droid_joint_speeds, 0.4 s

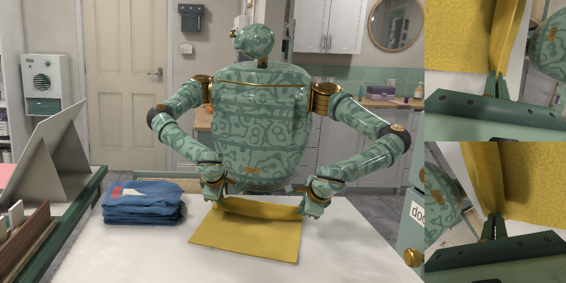R joints 88 11 -99 71 156 -120 9, 415 -49 854, -63 -2 -78, 78 2 -63, 4. L joints 81 46 -88 88 155 -113 -4, 410 210 859, -59 -34 -73, -77 -5 64, 3. Torso joints 278. Base. Camera 1472 258 1346, -92 -29 -26, -31 95 3

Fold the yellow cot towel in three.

[-0.10, -0.10, -0.01, -0.27, 0.02, -0.08, -0.13, 1.00, -0.07, -0.11, -0.02, -0.21, 0.01, -0.04, -0.09, 1.00, 0.000, 0.000, 0.000, 0.000]
